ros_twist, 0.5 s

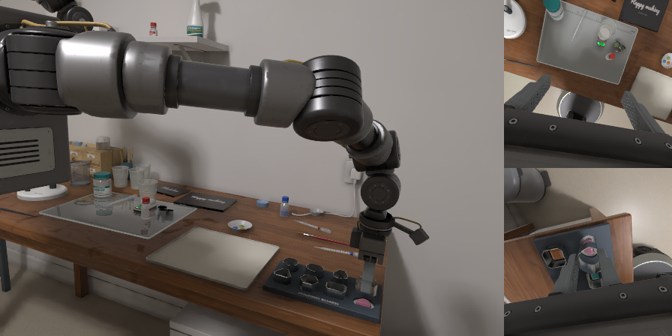R 510 -619 822, 0 0 -100, -99 -17 0, 30. L 425 201 1161, 25 7 -97, 28 -96 0, 110. Base. Camera -191 -743 1209, 83 51 -22, 54 -84 6

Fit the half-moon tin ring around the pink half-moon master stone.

right_twist: {linear: {x: 0.001, y: 0.000, z: -0.045}, angular: {x: 0.00, y: 0.00, z: 0.00}}
right_gripper: {position: 0.027}
left_twist: {linear: {x: 0.000, y: 0.000, z: 0.000}, angular: {x: 0.00, y: 0.00, z: 0.00}}
left_gripper: {position: 0.110}
cmd_vel: {linear: {x: 0.000, y: 0.000}, angular: {z: 0.000}}
